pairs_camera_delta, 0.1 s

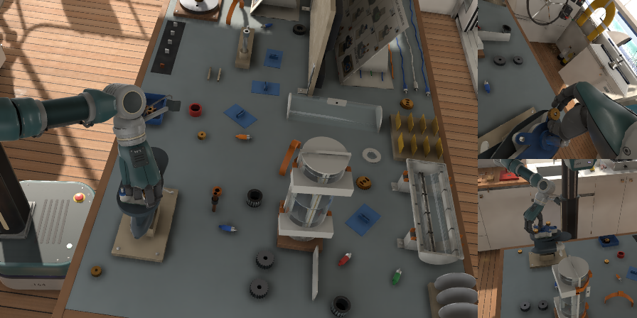R -203 72 1111, -13 58 80, 40 77 -49, 26, tips 15 26 124, 24 67 126, 6 67 125, -10 40 66, -21 39 59. Camera 1163, 9 -62 -78

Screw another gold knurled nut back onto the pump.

position x=+0 y=+0 z=+0 grip=-7 thumb thumb_x=+0 thumb_y=+5 thumb_z=+0 index index_x=+0 index_y=-6 index_z=+0 middle middle_x=+0 middle_y=-5 middle_z=+0 ring ring_x=+0 ring_y=+0 ring_z=+0 little little_x=+1 little_y=+0 little_z=-1
